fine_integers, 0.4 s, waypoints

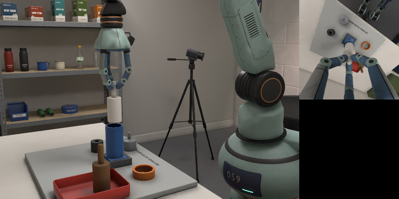R 435 -154 246, -1 0 -100, 14 99 0, 8, tips 0 -12 146, 11 6 146, -10 6 147. Base. Camera 891 564 367, -62 -76 -19, -78 63 0
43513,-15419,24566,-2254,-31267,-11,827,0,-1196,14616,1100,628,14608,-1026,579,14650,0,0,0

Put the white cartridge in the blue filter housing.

43700,-15471,20676,-2251,-31271,-23,0,0,69,13940,-478,-268,13628,565,-400,13566,-6,3,0
